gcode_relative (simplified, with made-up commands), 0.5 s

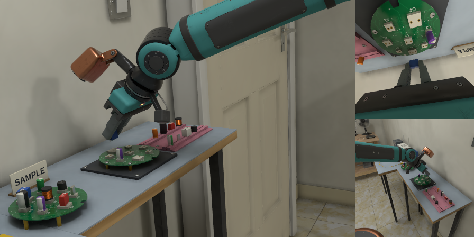R 730 68 70, 65 -6 -76, 8 100 0, 21. Camera 151 875 342, 44 -86 -25, -89 -44 -7

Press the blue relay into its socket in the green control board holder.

G91 G1 X0.0 Y-0.1 Z-6.3 A0.0 B0.0 C0.0 S0.4
